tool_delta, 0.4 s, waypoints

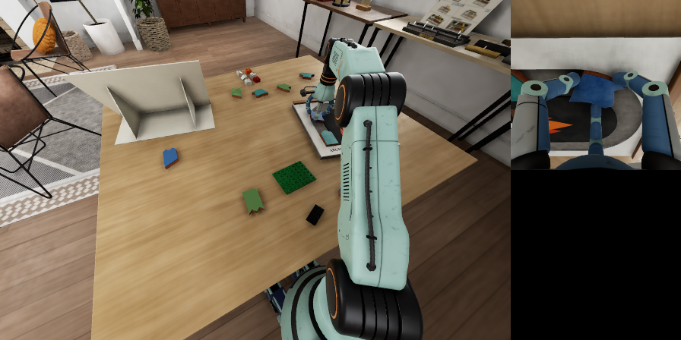R 277 486 657, 0 100 0, 33 0 94, 55, tips 0 -34 146, 30 18 147, -32 19 146. Base. Head -26 54. Camera 522, 0 81 58, 100 0 0

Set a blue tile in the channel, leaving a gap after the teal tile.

R500500500500500500514t500493500i506504500m494503500 B500500500
